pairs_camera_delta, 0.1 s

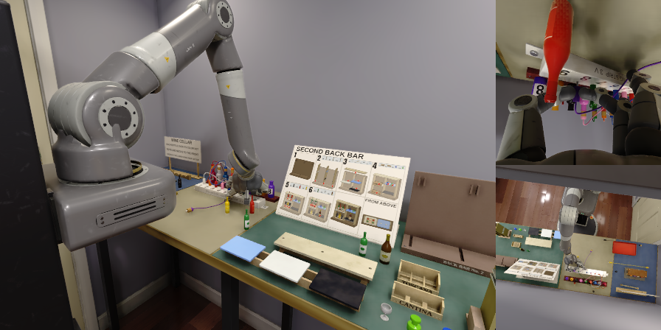R 7 115 1042, 7 48 87, -100 -2 9, 4, tips 0 -17 159, 30 94 177, 0 11 160, -30 95 176. Base. Camera 1275, 1 -97 -25

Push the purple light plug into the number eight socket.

position x=-1 y=+6 z=+2 rotation rx=-0.2 ry=+0.0 rz=+0.1 grip=-4 thumb thumb_x=+0 thumb_y=+15 thumb_z=-9 index index_x=+0 index_y=+0 index_z=+0 middle middle_x=+0 middle_y=-21 middle_z=-13 ring ring_x=+0 ring_y=+0 ring_z=+0 | base forward=+0 left=+0 turn_left=+0.0
